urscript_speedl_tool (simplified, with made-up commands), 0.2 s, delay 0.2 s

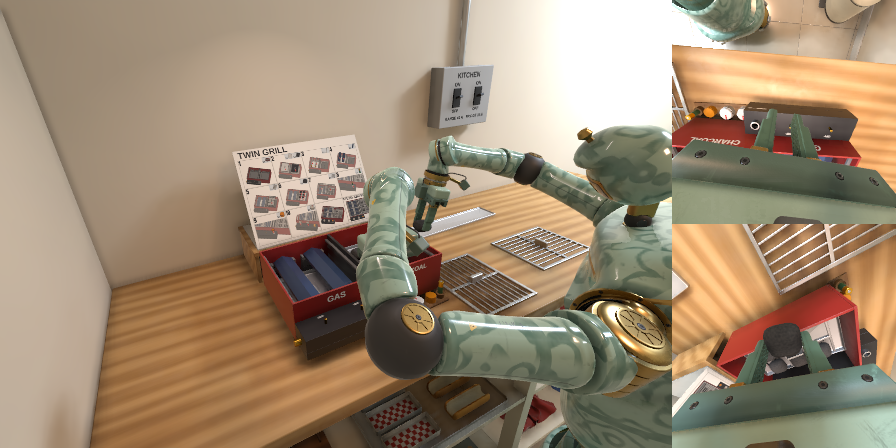R 234 436 905, -23 97 -5, 23 0 -97, 46. L 89 426 589, 1 100 0, -95 1 -32, 21. Base. Camera 606, -2 43 90, 100 4 0

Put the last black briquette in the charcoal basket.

right: speedl(in_tool([-0.133, 0.077, 0.036, -0.10, -0.01, -0.36]), a=5)
right: rq_move(171)
left: speedl(in_tool([0.000, 0.000, 0.000, 0.00, 0.00, 0.00]), a=5)
left: rq_move(206)
set_base([0.000, 0.000, 0.00])
